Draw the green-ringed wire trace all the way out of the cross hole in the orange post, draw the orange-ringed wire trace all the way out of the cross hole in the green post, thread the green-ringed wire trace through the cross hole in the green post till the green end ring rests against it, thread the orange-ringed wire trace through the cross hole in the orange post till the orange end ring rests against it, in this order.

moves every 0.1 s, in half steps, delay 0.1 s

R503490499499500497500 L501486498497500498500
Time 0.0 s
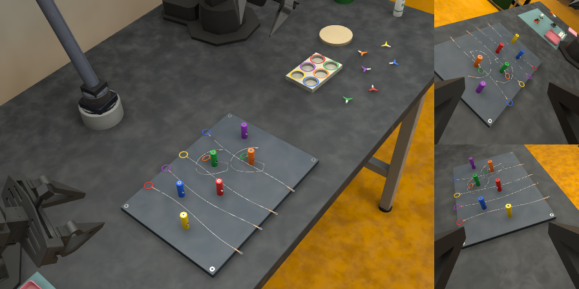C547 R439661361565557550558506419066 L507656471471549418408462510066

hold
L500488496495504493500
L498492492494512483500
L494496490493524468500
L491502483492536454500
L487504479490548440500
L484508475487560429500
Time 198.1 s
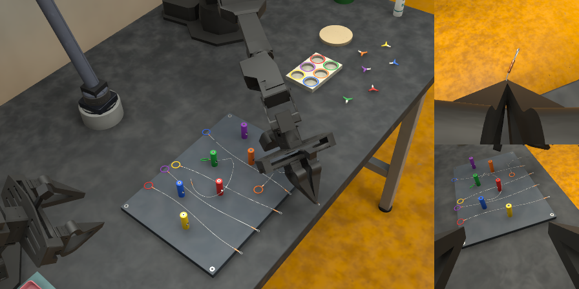C547 R439661361565557550558506419066 L529694386530571436409501458000

hold
hold
hold
hold
hold
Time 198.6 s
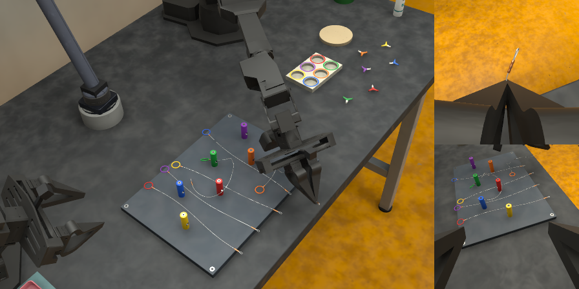C547 R439661361565557550558506419066 L529694386530571436409501458000

hold
L497456496494498499500
L490440497491496500500
L485426503492492502500
L475410507492488502500
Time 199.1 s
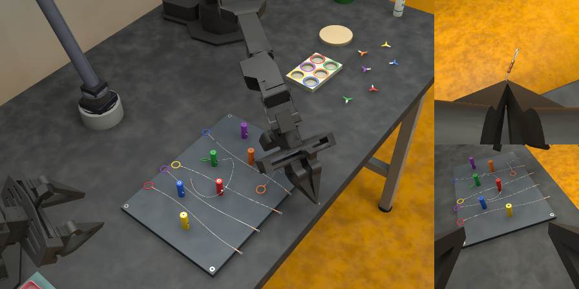C547 R439661361565557550558506419066 L530695386531571437410501457000

L468382512489484503500
L463360516486480504500
L459352523487474507500
L457352531488470509500
L458354538489468512500
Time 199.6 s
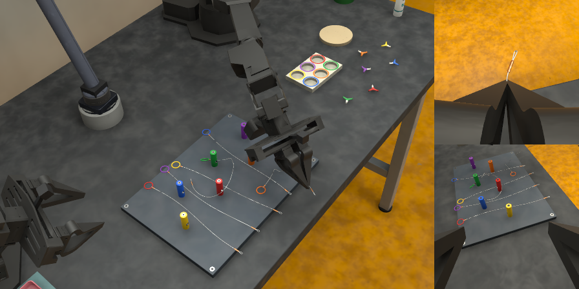C547 R439661361565557550558506419066 L525685389535573441416497446000

L458348538486466513500
L459350541485464514500
L458356545484462516500
L456366553484462516500
L458370559482462515500
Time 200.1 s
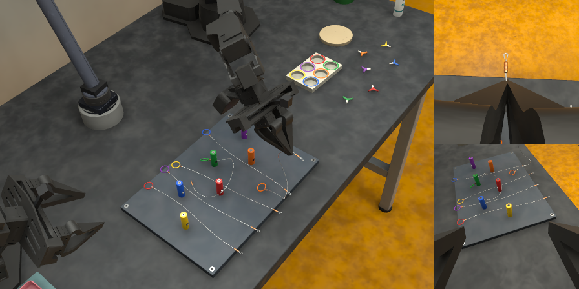C547 R439661361565557550558506419066 L517671397541577451433489427000

L463370562482462515500
L468378565483462513500
L475388564486464513500
L480396564487464511500
L484410562491468508500
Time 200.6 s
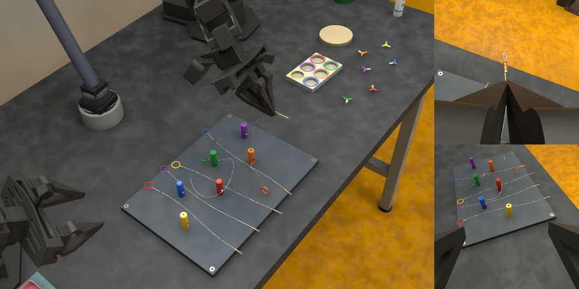C547 R439661361565557550558506419066 L510656409546579460459479411000

L488420558493470508500
L493432549495476504500
L498446540498480503500
L498472529502486501500
L495496520504490500500
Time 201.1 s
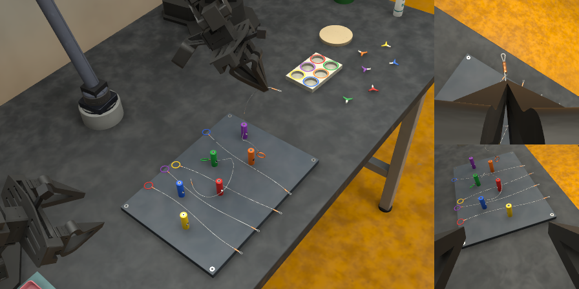C547 R439661361565557550558506419066 L508652417549582471475481405000

L494508510504494500500
L493512505
L495508502501498498500
hold
hold
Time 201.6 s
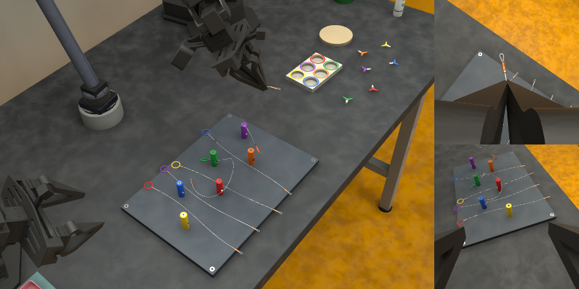C547 R439661361565557550558506419066 L508655420549584477480485403000

hold
hold
hold
hold
hold
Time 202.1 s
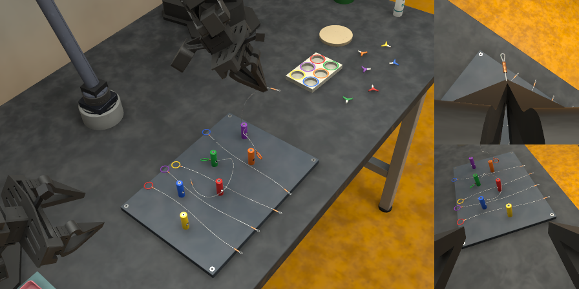C547 R439661361565557550558506419066 L508655420550584477480485403000

hold
hold
hold
hold
hold
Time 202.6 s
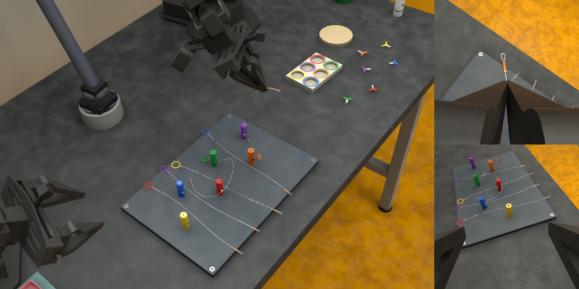C547 R439661361565557550558506419066 L508655420550584477480485403000

hold
hold
L501472503496504500500
L504458505494510499500
L511456504496520500500
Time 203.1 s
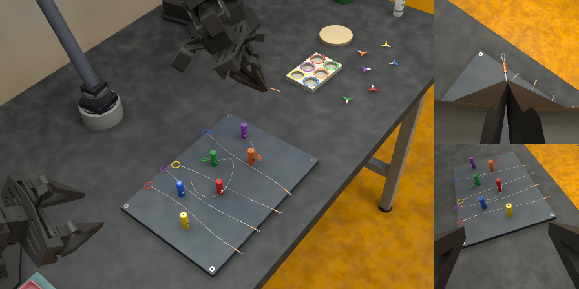C547 R439661361565557550558506419066 L508655420550584477480486403000

L519454504494530499500
L528452504495538497500
L535454504496542495500
L535458504498546495500
L535460504498548495500
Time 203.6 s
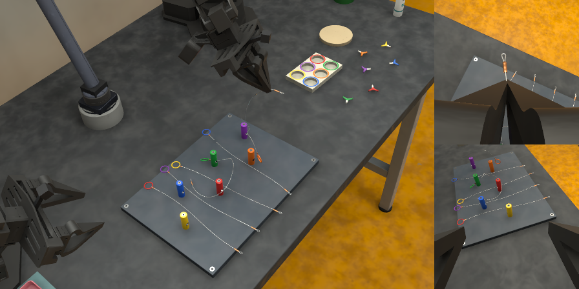C547 R439661361565557550558506419066 L511655419545584469457490410000

L535458504497548494500
L534458505497548494500
L534456505495548493500
L533458507495546493500
L529462505495542493500
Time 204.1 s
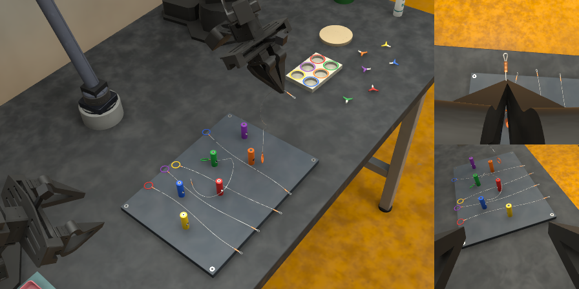C547 R439661361565557550558506419066 L516655419536584461431496428000

L525474505497538494500
L514502499501530498500
L506528494503520502500
L496542495506508506500
L487556495508498507500
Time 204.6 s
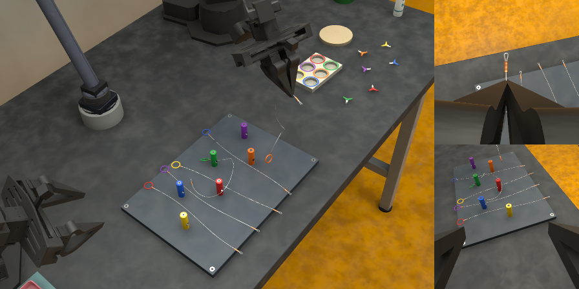C547 R439661361565557550558506419066 L520658419528585455415500447000

L482552495509488508500
L478542490507480508500
L469540490508474509500
L464534487506470510500
L461538487509468512500
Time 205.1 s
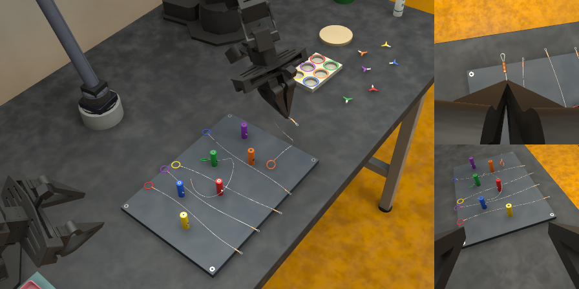C547 R439661361565557550558506419066 L518672418526590465420500440000

L461540487508466514500
L466540490509462517500
L473538491508460518500
L482536492508456518500
L489534491505456519500
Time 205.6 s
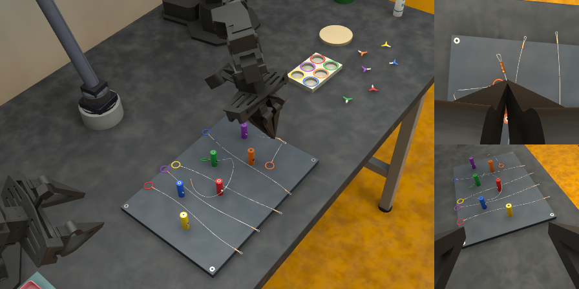C547 R439661361565557550558506419066 L511684417523595481438499422000

L492534493505456519500
L494534494504458518500
L500536496503460520500
L505538496501464519500
L508536493498470515500
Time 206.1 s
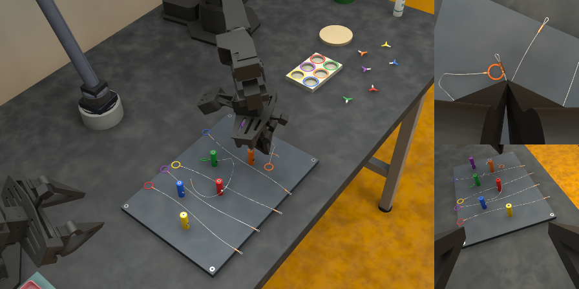C547 R439661361565557550558506419066 L508696418514599493464499407000

L511530492498474512500
L510518490497480510500
L509506489493486508500
hold
L506484490494496503518
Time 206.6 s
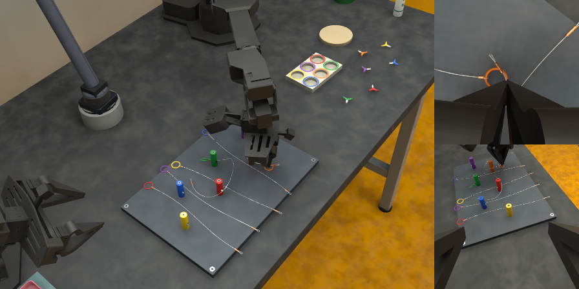C547 R439661361565557550558506419066 L509706418506600498479499402000

hold
hold
L507478492494498499500
L507474492
L504462493491496492500
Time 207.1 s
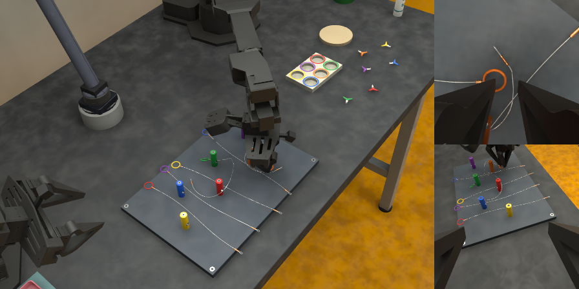C547 R439661361565557550558506419066 L509707418504600498480499402018

L500448496490496485503
L497432494487492474500
L491416488485492466503
L489418487485492466500
L489428487486494472500
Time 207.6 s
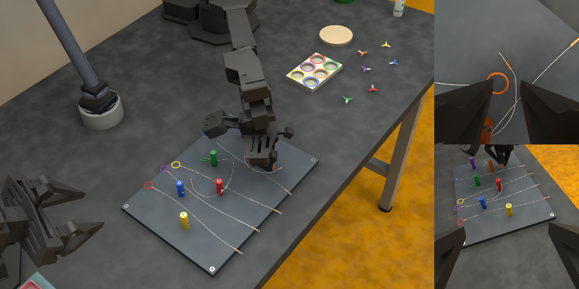C547 R439661361565557550558506419066 L510705418515599497485500401021

hold
L500444491
L504448493489498496500
hold
hold
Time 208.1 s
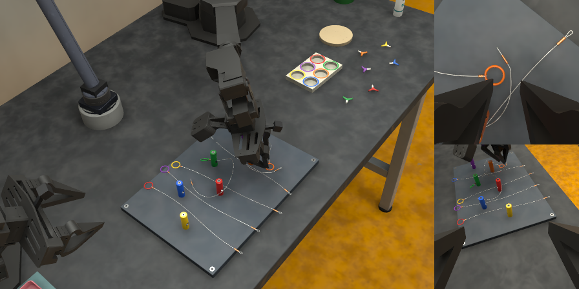C547 R439661361565557550558506419066 L509702417527596496487500401021

L503464490490494501500
L505476491491486504497
L509480489488476509500
L514484487486468513496
L519488487485462514500
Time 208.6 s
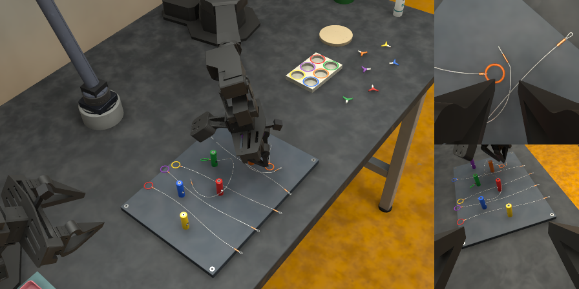C547 R439661361565557550558506419066 L508702417525597496494497400016

L520488486485458514497
L520486486485458514500
L517486487485458514497
L517486487484458516500
L517486487485458514500
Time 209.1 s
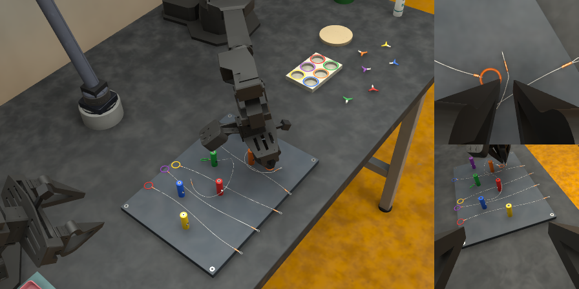C547 R439661361565557550558506419066 L511704417517598496520492402010

L517488487486464513500
L515490486488472509500
L511492488492484507500
L509494489495492504500
L506492490498498503500
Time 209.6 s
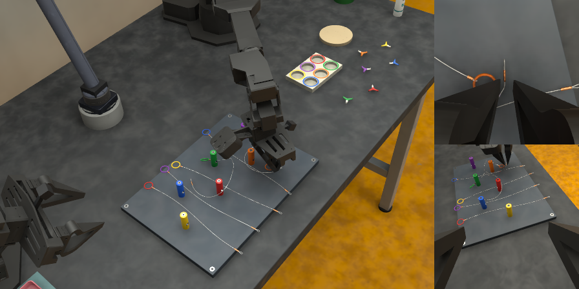C547 R439661361565557550558506419066 L513707416510599494542491410010

L506490490
hold
L505484491496500500489
hold
L506484490
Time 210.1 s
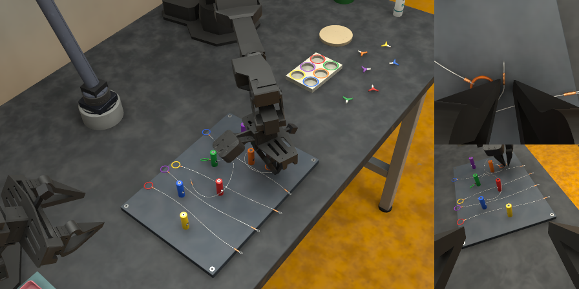C547 R439661361565557550558506419066 L513708416508600496543493410006

hold
hold
hold
L501456489490504497500
L498430487490510494500
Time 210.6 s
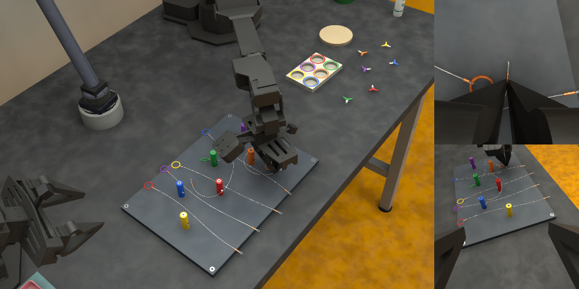C547 R439661361565557550558506419066 L513708416508600496543493410001

L497412489490520490500
L495396493491530488500
L492384493490538485500
L492384498493544484500
L493386501494546483500
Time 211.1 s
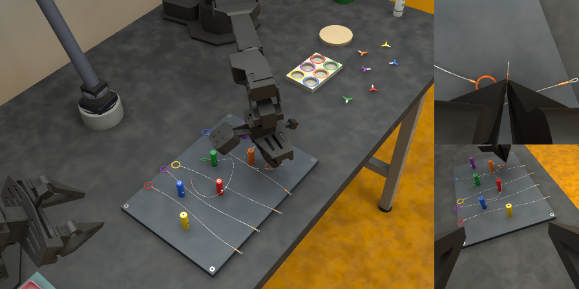C547 R439661361565557550558506419066 L513703416512599496530492405001

L495390502495546481500
L496392503495546481500
L499394502494548483500
L500398504494548483500
L504402505494548483500
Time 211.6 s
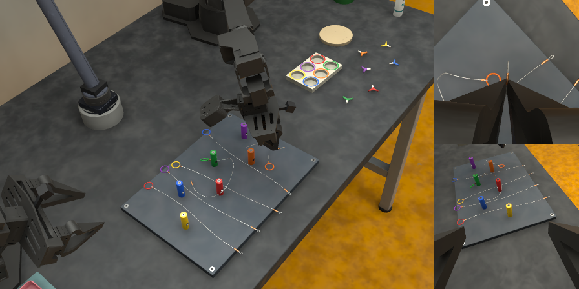C547 R439661361565557550558506419066 L513690417521597493497493400001

L504406505494548483500
L504410505494548483500
L503416506493548484500
L502424505492548486500
L500440504492548491500
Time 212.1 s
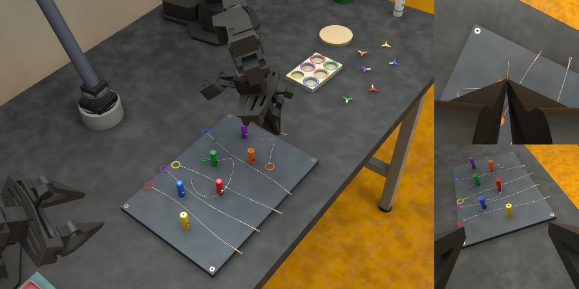C547 R439661361565557550558506419066 L514681419527595487464498407001

L498458503491550495500
L494476503492548498500
L494488503493546501500
L488496505495542502500
L478498511495534502500
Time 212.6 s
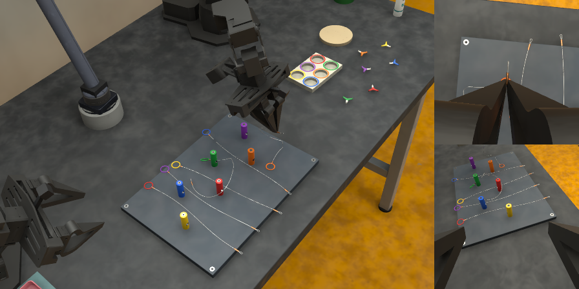C547 R439661361565557550558506419066 L513681419524595479434500425001

L467498518493522501500
L456498526
L441500531
L433502533490500501500
L434506532490496501500
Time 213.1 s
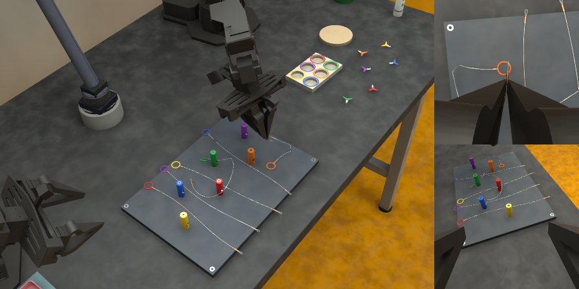C547 R439661361565557550558506419066 L507689424520595477424500435001

L440510528490494501500
L454526520495490502500
L464540512497486501500
L478532499497484501500
L488526489497484501500
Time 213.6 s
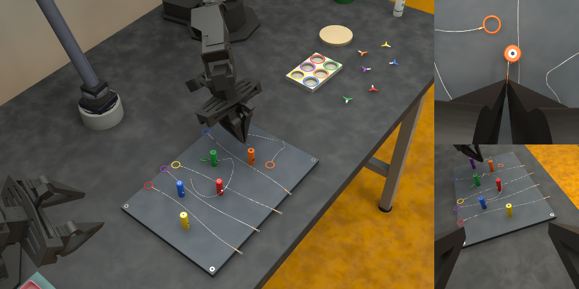C547 R439661361565557550558506419066 L496698430520595477428498431001

L494514485496488503500
L498500483495490502500
hold
hold
hold
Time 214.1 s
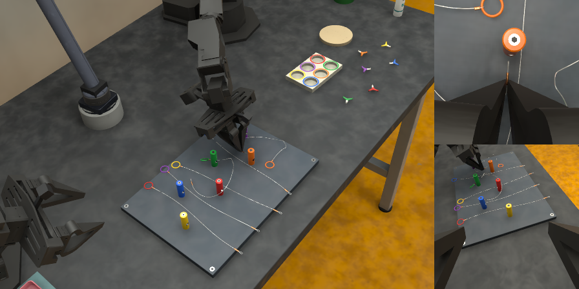C547 R439661361565557550558506419066 L495705430521596480434499425001

hold
L502480485496500503500
L503482483497502505500
L505482482499502506500
L509484480501500507500
L516482479
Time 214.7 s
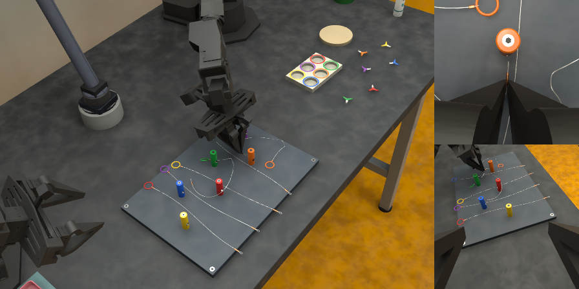C547 R439661361565557550558506419066 L495705429518597482433499426001

L521480475
L525478473
L527478472
hold
L515478481494500499522
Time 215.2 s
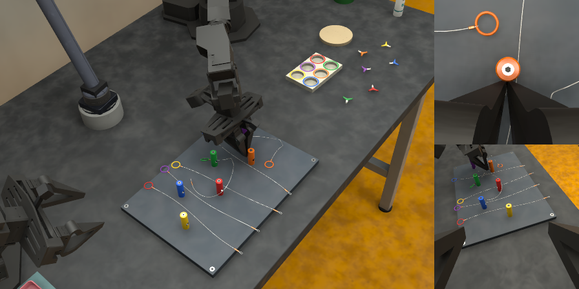C547 R439661361565557550558506419066 L498705426517597483434499425001

L509478484
hold
hold
L507476488
L498460495493500501500
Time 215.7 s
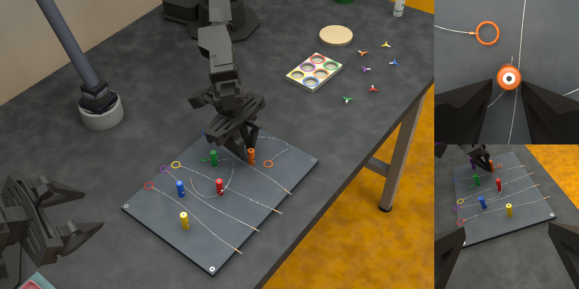C547 R439661361565557550558506419066 L499705426517597484434499425023

L493444501491498500500
L487438507483498490500
L482434508473498483500
L480444503473502483500
hold
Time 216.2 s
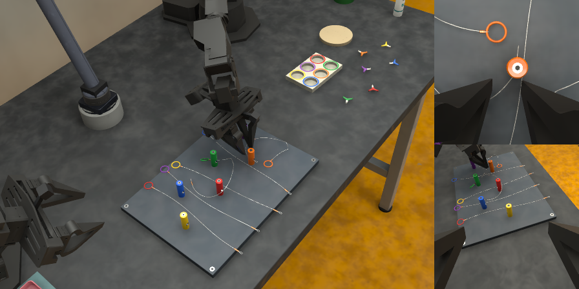C547 R439661361565557550558506419066 L498702428523595479435499424023

L491460495
L501462494490500497500
hold
hold
L502466497491516500496
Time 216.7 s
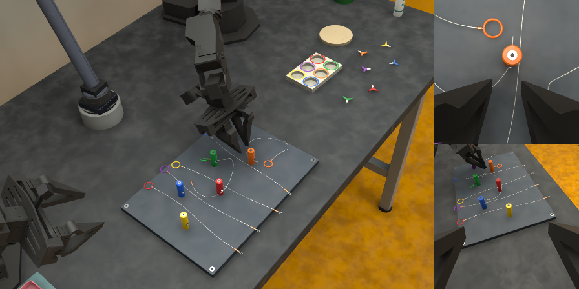C547 R439661361565557550558506419066 L497702428526594476434499425023

L506472501491532500491
L510476503491544500500
L517478503491546500500
L515478502491544500500
L512482500494542499500
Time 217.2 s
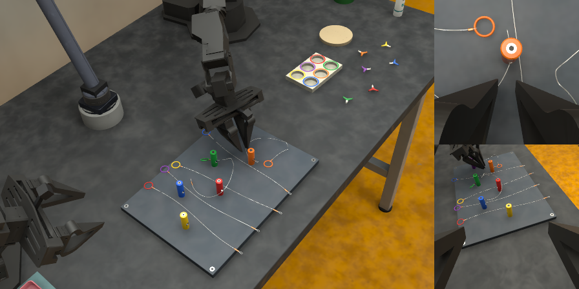C547 R439661361565557550558506419066 L497704430520594471418499443014

L505496498496538500500
L504508497497534501497
L502506497497522501497
L504500497497512501500
hold
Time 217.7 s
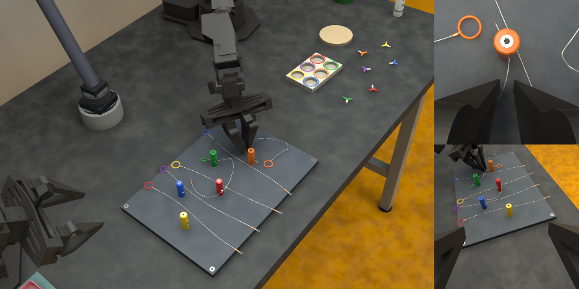C547 R439661361565557550558506419066 L498707430512594467407500464011

hold
hold
L505490496497500501489
hold
hold
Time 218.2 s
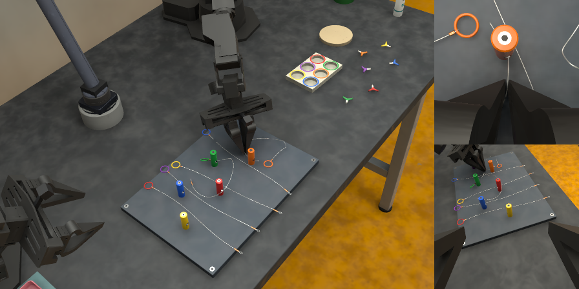C547 R439661361565557550558506419066 L498707430511594467406500466000

hold
L506488494497498498500
L503480483494486499500
L500472472493472501500
L496468466493464501500
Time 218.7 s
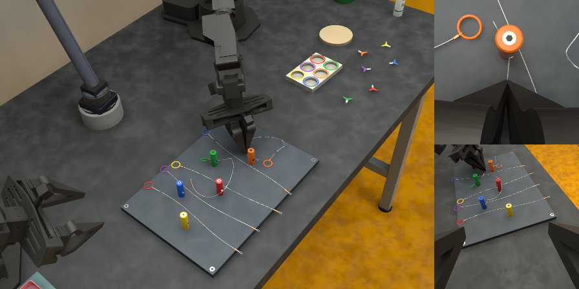C547 R439661361565557550558506419066 L498708431513594468408499462000

L495468465495462502500
L497472469500464504500
L501476473505466507500
L505478475506466510500
L507478476506466510500
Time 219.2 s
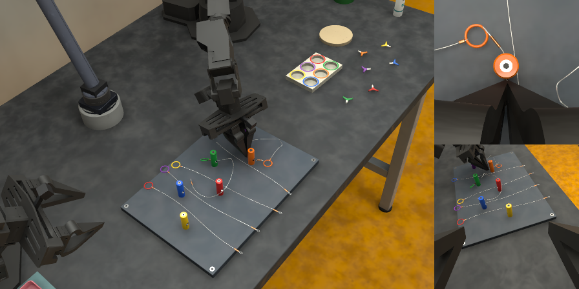C547 R439661361565557550558506419066 L498706427518595474420499439000

L507478479502474508500
hold
hold
hold
hold
